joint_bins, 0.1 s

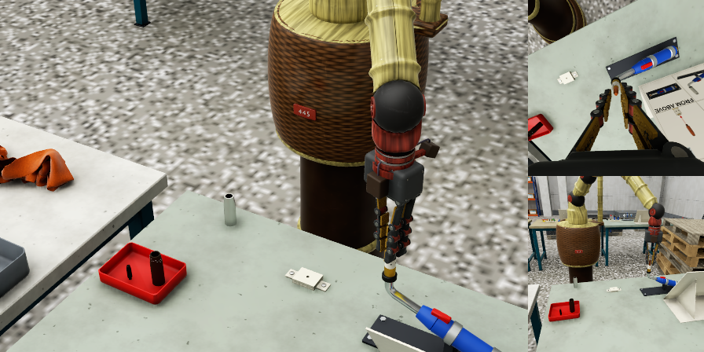R joints -36 44 18 70 0 47 53, 608 429 225, 0 0 -100, 29 96 0, 19. Torso joints 455. Base. Camera 1686 933 1209, -67 -47 -58, -56 83 -3

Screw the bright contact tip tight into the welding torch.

128 128 128 127 129 128 83 37 128 128 128 128
